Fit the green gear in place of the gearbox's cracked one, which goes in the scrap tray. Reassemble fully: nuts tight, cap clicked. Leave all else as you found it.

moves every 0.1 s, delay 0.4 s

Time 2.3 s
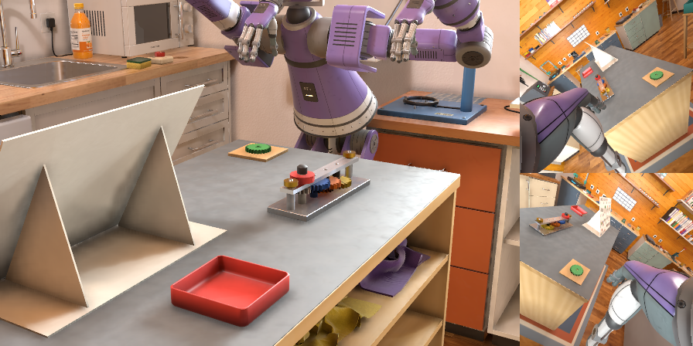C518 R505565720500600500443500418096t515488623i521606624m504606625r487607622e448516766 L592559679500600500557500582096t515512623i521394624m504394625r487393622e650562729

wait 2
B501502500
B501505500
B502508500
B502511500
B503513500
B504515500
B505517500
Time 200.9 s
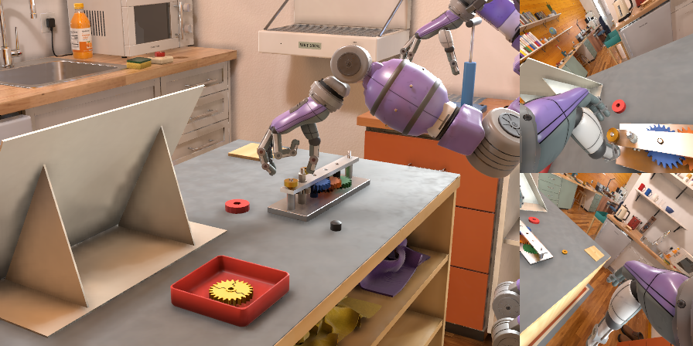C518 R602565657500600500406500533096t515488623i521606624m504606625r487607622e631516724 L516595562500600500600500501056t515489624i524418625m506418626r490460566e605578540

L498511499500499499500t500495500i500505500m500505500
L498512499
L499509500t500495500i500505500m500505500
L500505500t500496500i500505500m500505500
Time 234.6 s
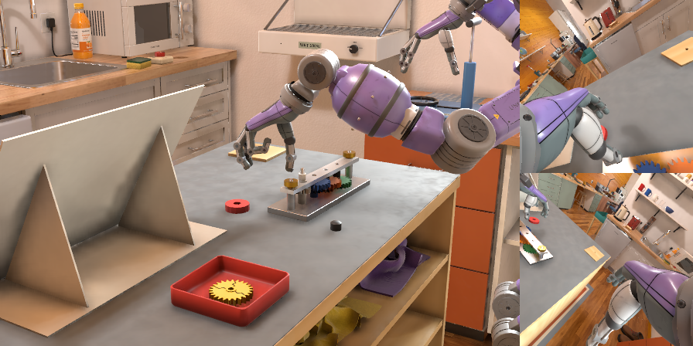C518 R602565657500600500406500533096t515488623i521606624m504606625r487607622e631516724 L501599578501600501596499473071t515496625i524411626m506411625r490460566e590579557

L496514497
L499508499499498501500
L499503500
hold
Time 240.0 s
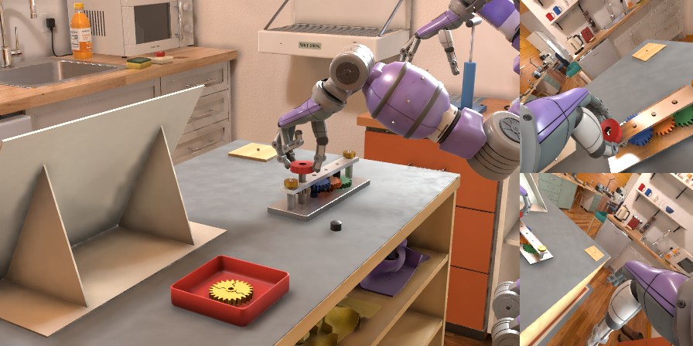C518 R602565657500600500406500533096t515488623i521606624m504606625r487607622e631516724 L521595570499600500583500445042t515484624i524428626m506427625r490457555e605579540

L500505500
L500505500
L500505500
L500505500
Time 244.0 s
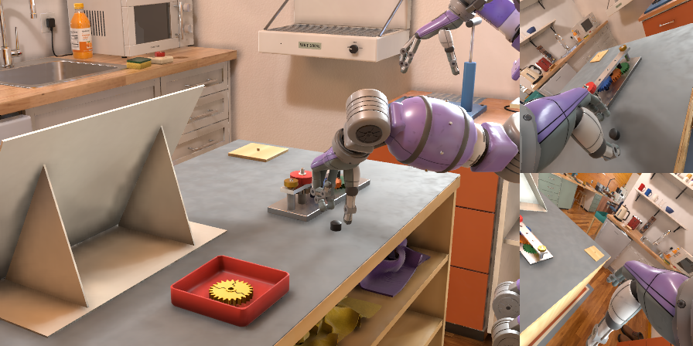C518 R602565657500600500406500533096t515488623i521606624m504606625r487607622e631516724 L535609544500600500542501409055t515488625i524418626m506418625r490460566e611579535

L500503500t500496500i500506500m500505500
L500502500t500495500i500506500m500505500
Lt500495500i500506500m500505500
Lt500495500i500506500m500505500
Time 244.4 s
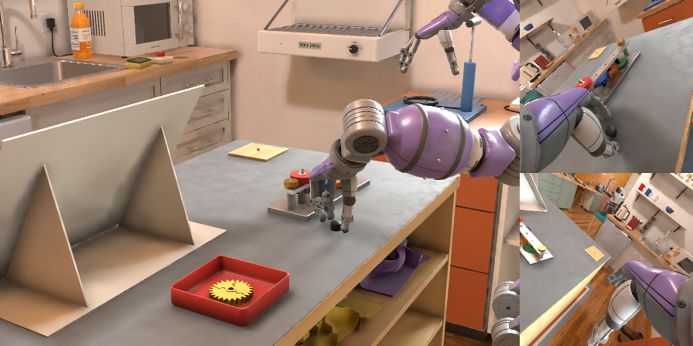C518 R602565657500600500406500533096t515488623i521606624m504606625r487607622e631516724 L535614544500600500542500409042t515482625i524425626m506425625r490460566e611580536

Lt500495500i500506500m500505500
Lt500494500i500506500m500505500
Lt500494500i500506500m500505500
Lt500494500i500506500m500505500
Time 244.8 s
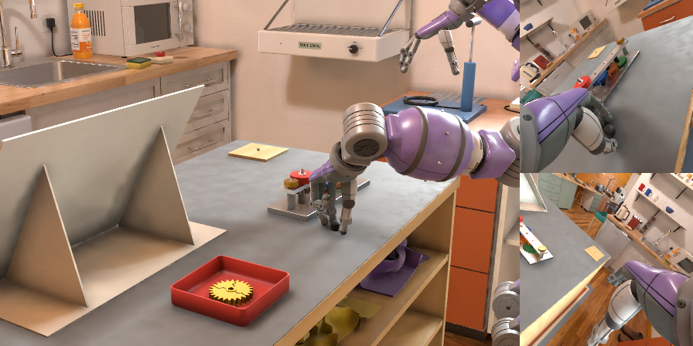C518 R602565657500600500406500533096t515488623i521606624m504606625r487607622e631516724 L535615544500600500542500409030t515477625i524433626m506432625r490460566e611580536

Lt500494500i500506500m500505500
Lt500499499i500501499m500505500
Lt500499499m500505500
Lt501492498i499505499m500501499
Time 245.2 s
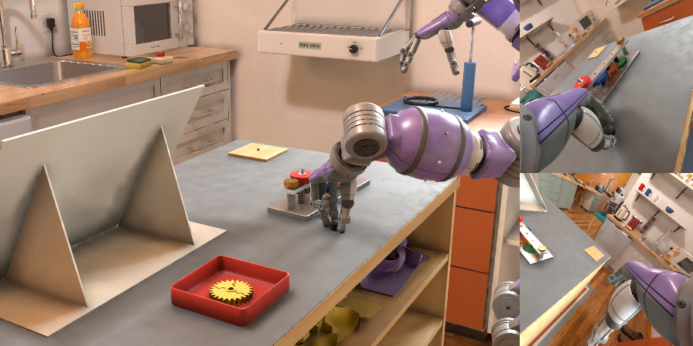C518 R602565657500600500406500533096t515488623i521606624m504606625r487607622e631516724 L535615544500600500542500409017t515471625i524440626m506438625r490460566e611580536

Lt501487497i499507499m500502498r500500498
Lt501489498i499506499m500501499r500500497
Lm500503498r500500497
L500500500r500500497
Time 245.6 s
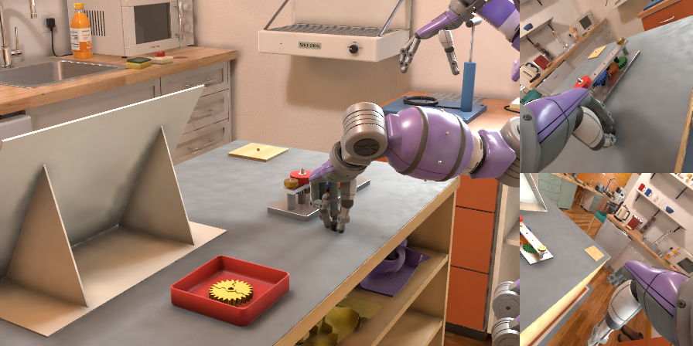C518 R602565657500600500406500533096t515488623i521606624m504606625r487607622e631516724 L535615544500600500542500409015t515471625i524441625m506442626r490460566e611580536

L500498500r500500497
L500495500500499500500r500500497
L500487500500496500500i499506498r500499498
L499479502500493500500t502490498r500499498
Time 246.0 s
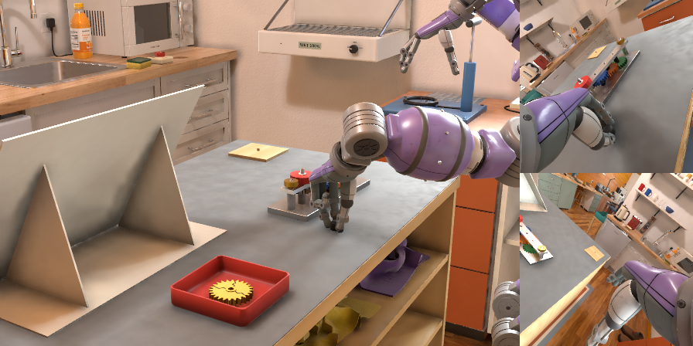C518 R602565657500600500406500533096t515488623i521606624m504606625r487607622e631516724 L535615544500600500542500409013t514469625i524442626m506441625r490460563e611580536

L495468508500489500500
L491461515500485500500m500504499r500499498e500486496
L486464526500483500500
L481472535500482500500t502489497i498506498r500499499
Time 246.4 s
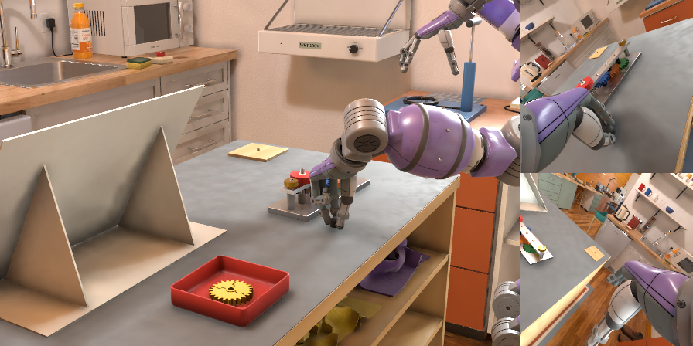C518 R602565657500600500406500533096t515488623i521606624m504606625r487607622e631516724 L535611544501600500546500411013t514469625i525442626m506441625r490459560e612579535

L477479540500482500500r500499499
L477484540500484501500t503489497m499505498
L482493531500488501500
L488500522501490501500t503489497r500499499
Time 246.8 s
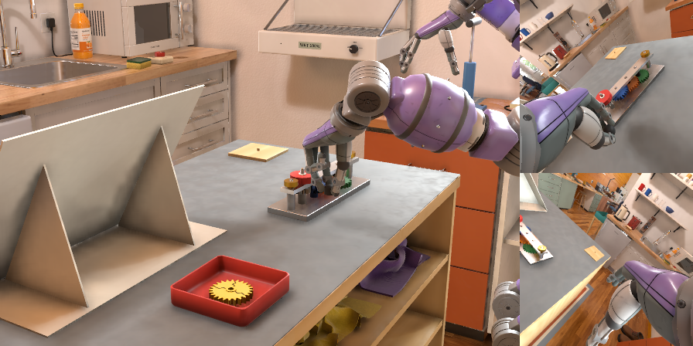C518 R602565657500600500406500533096t515488623i521606624m504606625r487607622e631516724 L530596553501600499564499423012t514469625i525443626m507441625r490458557e610575535

L494504511
L498505503500499500500
L500503500
hold
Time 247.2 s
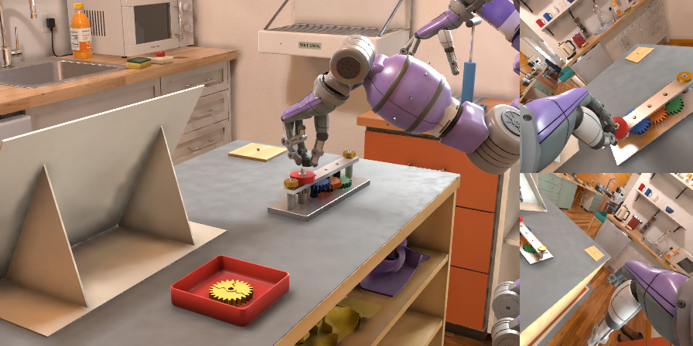C518 R602565657500600500406500533096t515488623i521606624m504606625r487607622e631516724 L522591568501600499579499439012t515469625i524442626m506441625r490457557e603577541

hold
L500500499
hold
L501501499
